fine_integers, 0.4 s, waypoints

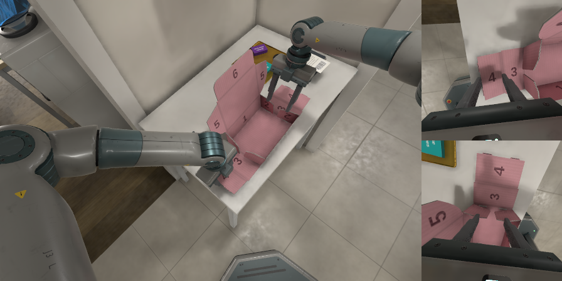R 755 -143 888, -15 17 -97, -75 -66 -1, 72. L 531 108 842, 9 -10 -99, 66 -74 14, 61. Base. Camera 288 115 1539, 48 2 -88, -14 -99 -10
75529,-14254,88751,-27615,12412,3118,7187,53074,10760,84185,28149,10742,691,6058,0,0,0

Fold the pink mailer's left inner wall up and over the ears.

75426,-14282,87896,-27694,12438,3185,7299,55015,8618,88502,25551,9756,2133,5916,-1,1,1
